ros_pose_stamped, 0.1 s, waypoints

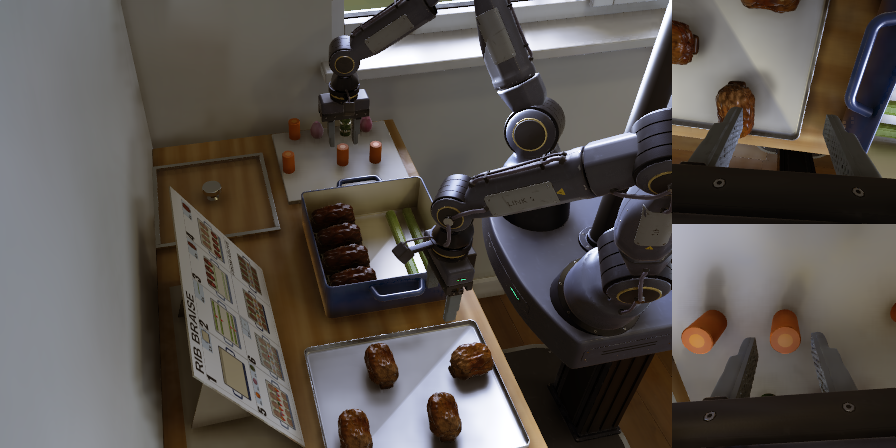R 417 -435 944, 0 0 -100, 100 -1 0, 45. L 372 135 1004, 1 0 -100, 6 -100 0, 69. Base. Camera 729 889 1946, -16 -71 -68, -98 22 0
right_pose: {position: {x: 0.4173, y: -0.4354, z: 0.9438}, orientation: {x: -0.709, y: -0.705, z: -0.001, w: 0.001}}
right_gripper: {position: 0.0454}
left_pose: {position: {x: 0.3720, y: 0.1351, z: 1.0042}, orientation: {x: 1.000, y: 0.031, z: 0.003, w: 0.001}}
left_gripper: {position: 0.0690}
base: {forward: 0.0000, left: 0.0000, turn_left: 0.000}

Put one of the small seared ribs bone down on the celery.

right_pose: {position: {x: 0.4176, y: -0.4354, z: 0.9438}, orientation: {x: -0.710, y: -0.704, z: -0.001, w: 0.003}}
left_pose: {position: {x: 0.3489, y: 0.1639, z: 0.9948}, orientation: {x: 1.000, y: 0.011, z: 0.002, w: 0.000}}
base: {forward: 0.0007, left: 0.0006, turn_left: 0.000}
